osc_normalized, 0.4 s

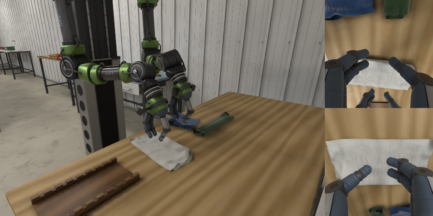R 494 -135 929, -2 0 -100, -100 5 2, 28, tips 0 -22 144, 12 22 146, -12 23 146. L 494 4 957, -2 0 -100, 99 -10 -2, 36, tips 0 27 145, 12 -26 146, -12 -26 147. Base. Camera 974 -609 1279, -65 68 -34, 73 69 -1

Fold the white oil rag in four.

[-0.009, -0.058, 0.037, -0.009, 0.017, -0.027, 0.43, 0.000, 0.000, 0.000, 0.000, 0.000, 0.000, 0.000, 0.000, 0.000, 0.018, -0.184, -0.057, 0.005, 0.003, -0.108, 0.43, 0.000, 0.000, 0.000, 0.000, 0.000, 0.000, 0.000, 0.000, 0.000, 0.000, 0.000, 0.000]
